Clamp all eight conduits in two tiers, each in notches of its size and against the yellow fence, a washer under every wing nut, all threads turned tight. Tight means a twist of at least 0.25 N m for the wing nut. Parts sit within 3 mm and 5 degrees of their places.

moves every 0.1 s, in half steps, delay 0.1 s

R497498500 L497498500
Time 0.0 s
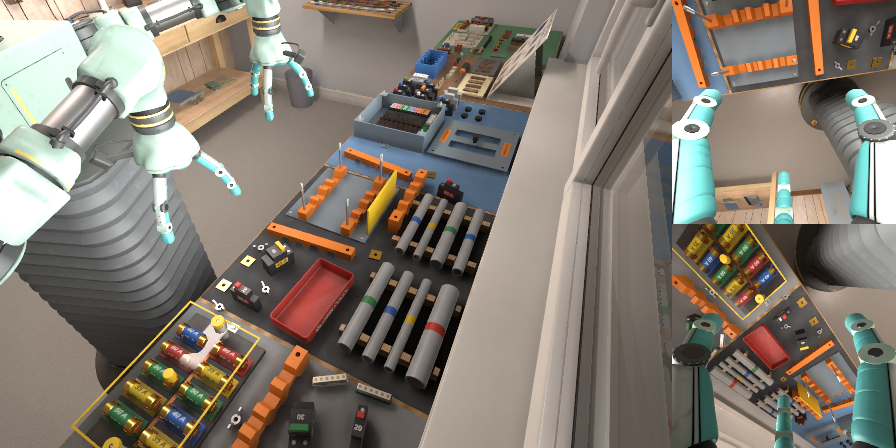C544 R432601370500600500513500599142t500418647i571541647m429541647e403560309 L462599461500600500487500401142t500582647i571459647m429459647e428553522

B501502499
B505509495
B510518489
B515528482
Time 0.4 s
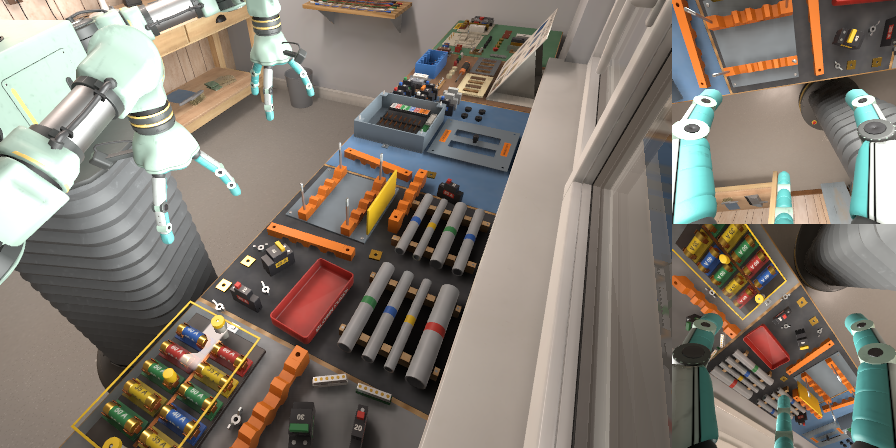C544 R433601371500600500514500599142t500418647i571541647m429541647e404560311 L464598461500600500486500401142t500582647i571459647m429459647e432553524

B519537477
B523545473
B527551469
B531556465
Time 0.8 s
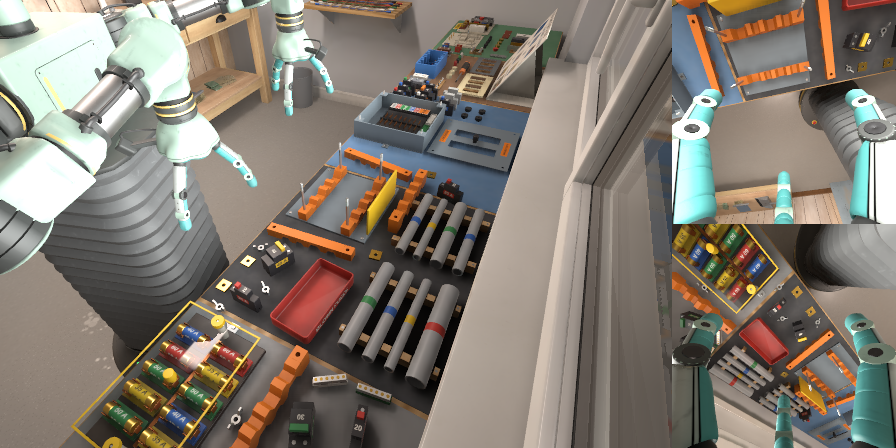C544 R441601381500600500522500598142t500418647i571541647m429541647e407560322 L478599469500600500479500402142t500582647i571459647m429459647e450553532

B534561462
B535563461
B535565460
B535564460
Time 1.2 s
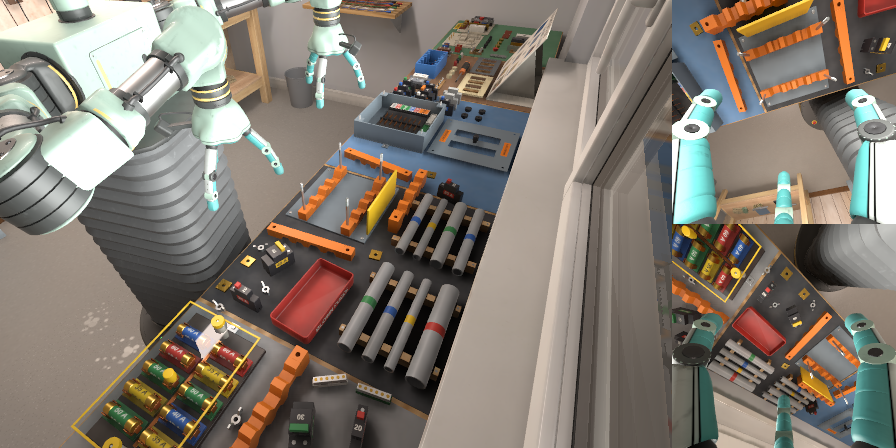C544 R453602392500600500532500595142t500418647i571541647m429541647e412560337 L500599475500600500468500405142t500582647i571459647m429459647e478553541

B535563461
B533560463
B530556466
B527550469
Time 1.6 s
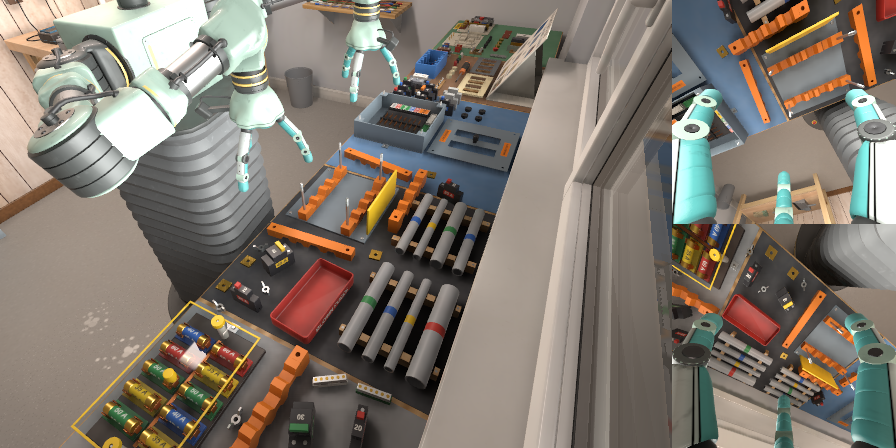C544 R466601402500600500542500591142t500418647i571541647m429541647e419560351 L521599480500600500458499409142t500582647i571459647m429459647e507553548

B523543473
B519535478
B514527484
B509518490
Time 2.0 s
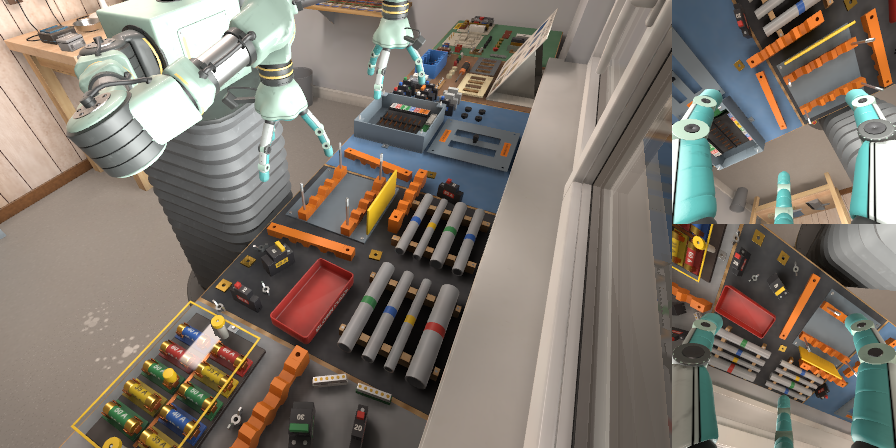C544 R474601407500600500548500588142t500418647i571541647m429541647e424560359 L534599481500600500452500412142t500582647i571459647m429459647e524553550

B504508495
hold
hold
hold
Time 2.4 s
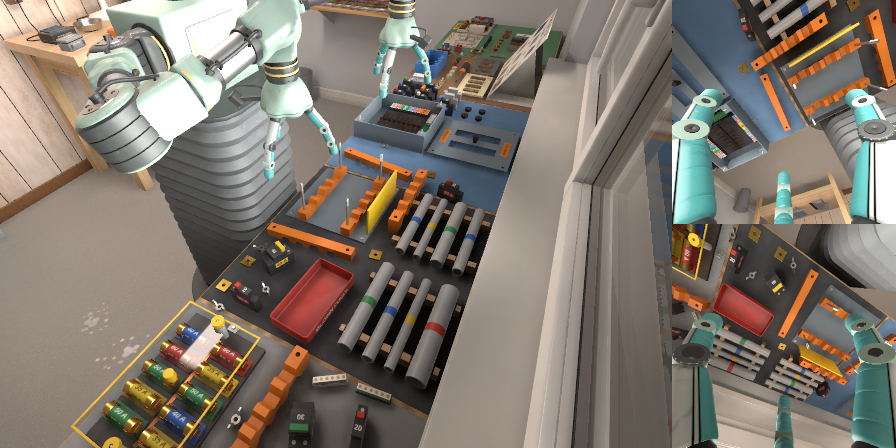C544 R474601407500600500548500587142t500418647i571541647m429541647e425560360 L535599481500600500452500413142t500582647i571459647m429459647e527553550

hold
hold
hold
hold
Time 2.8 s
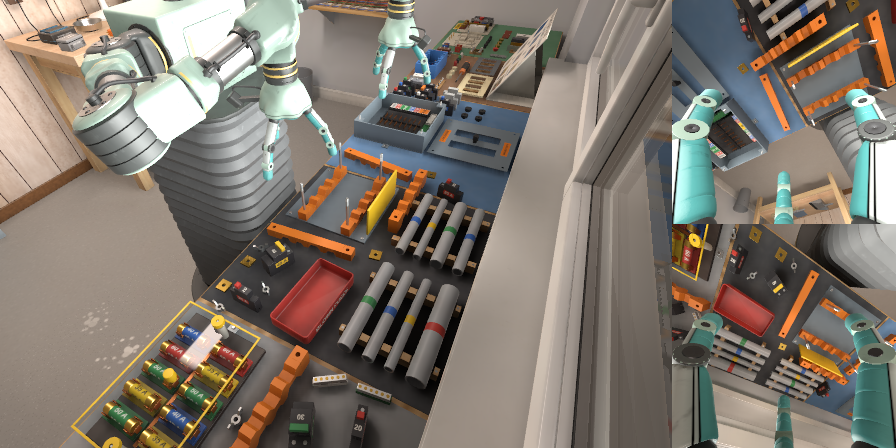C544 R475601407500600500548500588142t500418647i571541647m429541647e425560361 L536599481500600500452500412142t500582647i571459647m429459647e527553550

hold
hold
R497500500 L497500500
R499512501e501514501 L499512501e501516496
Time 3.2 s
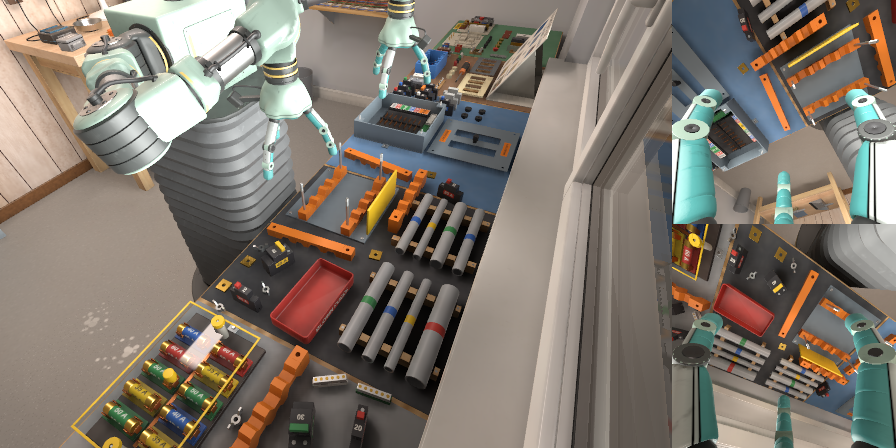C544 R475601407500600500548500587142t500418647i571541647m429541647e425560361 L536599481500600500452500413142t500582647i571459647m429459647e527553550

R499530501e501532501 L499530501e501532496
R499550501e503552500 L499548501e501550496
R497562500e503562500 L497562500e501560496
R497560500e503562500 L497560500e501562496
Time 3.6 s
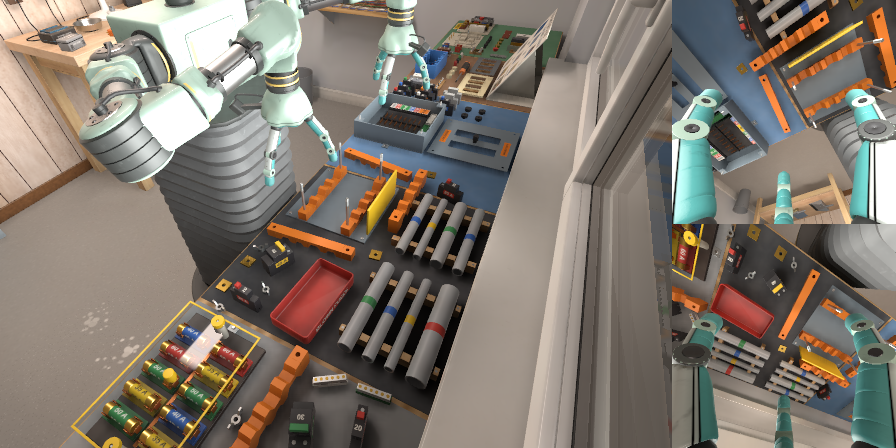C544 R475608407500600500548500587142t500418647i571541647m429541647e425566361 L536605481500600500452500413142t500582647i571459647m429459647e527559550

R497560500e501560501 L497560500e501562496
R499556501e501560501 L499556501e501560496
R497556503e501560501 L497556503e501560496
R499552501e503558503 L499552501e501558496
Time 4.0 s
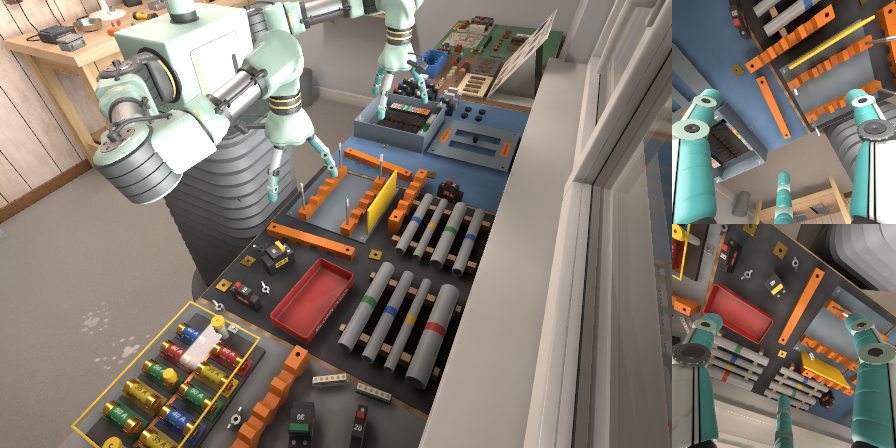C544 R475617407500600500548500587142t500418647i571541647m429541647e425575361 L536615481500600500452500412142t500582647i571459647m429459647e527568550

R499552501e501556501 L497552500e501556496
R499546501e501552501 L497546500e500552494
R499534501e503542503 L497534500e500544494
hold
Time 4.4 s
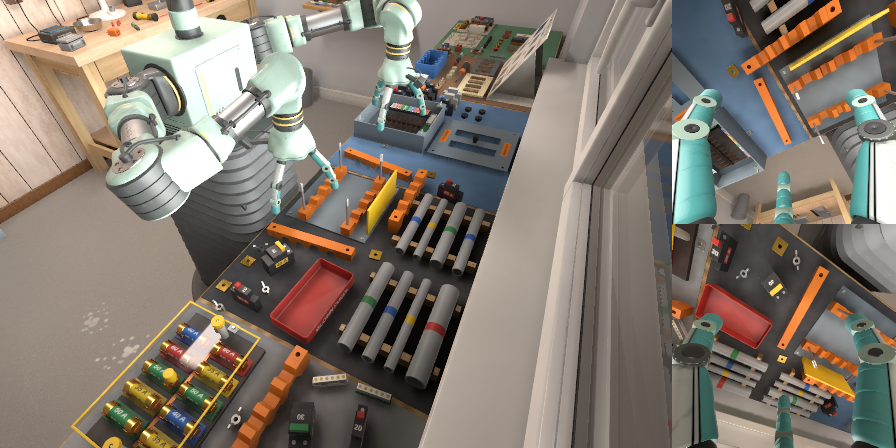C544 R475625407500600500548500587142t500418647i571541647m429541647e425584361 L536623481500600500452500413142t500582647i571459647m429459647e527576550

hold
hold
hold
R497500500
hold
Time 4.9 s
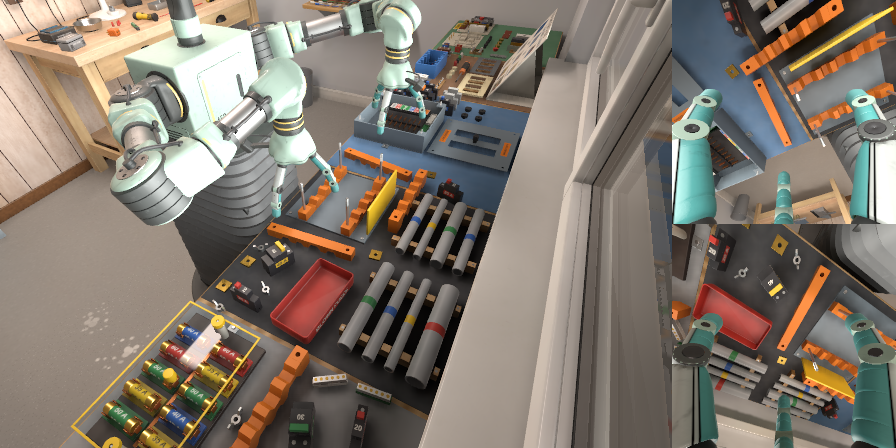C544 R475626407500600500548500587142t500418647i571541647m429541647e426585361 L536624481500600500452500413142t500582647i571459647m429459647e527578550

hold
R512512484499476499500t500507500i494496500m506496500 L505494544500494500500
R529528464496452499500t500512500i490494500m510494500 L513488587500488500500
R550546440496434499500t500511500i490494500m510494500 L522484627500482500500
R562556427494426497500t500509499i491495499m509495499 L525482644500480500500
